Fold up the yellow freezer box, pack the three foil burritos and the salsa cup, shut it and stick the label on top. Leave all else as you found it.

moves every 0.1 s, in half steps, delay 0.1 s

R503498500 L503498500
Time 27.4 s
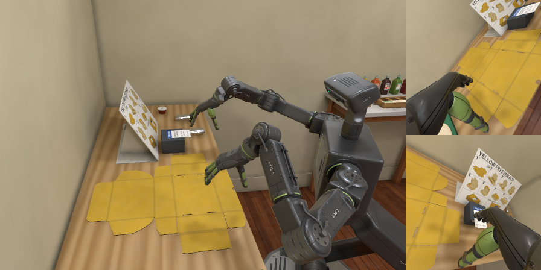C528 R502649552499600500404499527096t515488623i521606624m504606625r487607622l472604602e580633590 L521648448500600499596500473096t515512623i521394624m504394625r487393622l472396602e562636377

R501496502 L503494500
R501488502e500490500 L501486502e498490501
R504476502e500480500 L503476503e498478501
R504466502e501470502 L503468503e500468500
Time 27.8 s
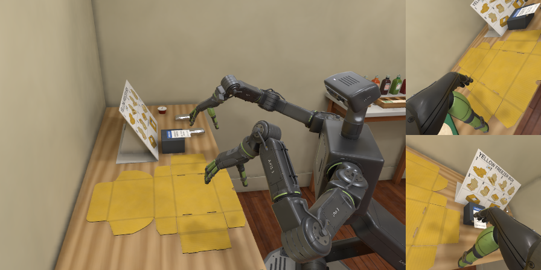C528 R502646552499600500404499527096t515488623i521606624m504606625r487607622l472604602e580631590 L521645448500600499596500473096t515512623i521394624m504394625r487393622l472396602e562634377

R503460503e500462500 L504460502e500462500
R501452502e499456498 L503452500e498458501
R503446500e499452496 L503444500e497454503
R503452500e499456498 L501452502e497458503
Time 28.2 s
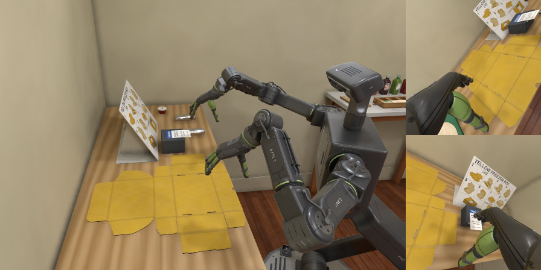C528 R502636552499600500404499527096t515488623i521606624m504606625r487607622l472604602e580621589 L521635448500600499596500473096t515512623i521394624m504394625r487393622l472396602e562624377

R504460502e500460500 L503460503e500462500
R501462502e500464500 L503462503e500464500
R503464503e500466500 L503464500e500466500
R503462500e500466500 L503462500e500464500
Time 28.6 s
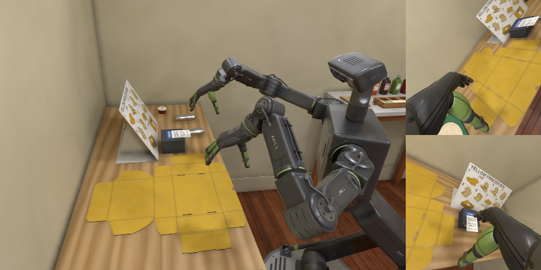C528 R502629552499600500404499527096t515488623i521606624m504606625r487607622l472604602e580615589 L521628448500600499596500473096t515512623i521394624m504394625r487393622l472396602e561618377

R503460500e500464500 L503460500e498462501
R503456500e500458500 L504456502e498458501
R503454503e500456500 L503454503e500456500
R503458503e500460500 L501458502e500460500
